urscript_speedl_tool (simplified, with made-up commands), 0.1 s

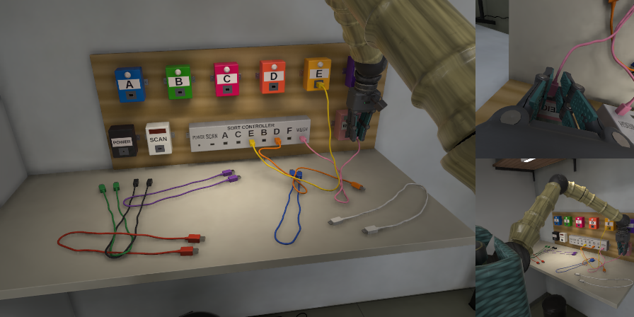R 366 422 1020, -2 99 13, -99 0 -13, 16. Base. Camera 527, -1 44 90, 100 3 0

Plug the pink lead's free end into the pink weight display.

speedl(in_tool([-0.009, 0.002, 0.007, -0.01, -0.04, -0.02]), a=5)
rq_move(255)
set_base([0.000, 0.000, 0.00])
